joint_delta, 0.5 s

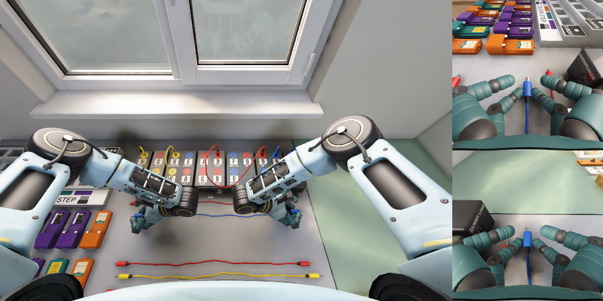R joints 81 7 -139 97 80 -102 -82, 325 -243 28, 2 -87 -50, -100 -2 0, 32, tips 19 -24 109, 19 24 109, -19 16 130, -19 -16 132. L joints 77 24 -135 105 66 -107 -83, 311 306 28, -1 87 -50, 100 1 0, 32, tips 19 24 109, 19 -24 109, -19 -14 132, -19 13 131. Torso joints 723. Base. Head 0 53. Camera 127 1 635, 60 0 -80, 0 -100 0

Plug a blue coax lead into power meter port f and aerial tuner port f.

R499500499499500500499499t500500500i500500500m500501500r500498496 L500500500500499501500501t500500500i500500500m500515495r500482495 B500500500
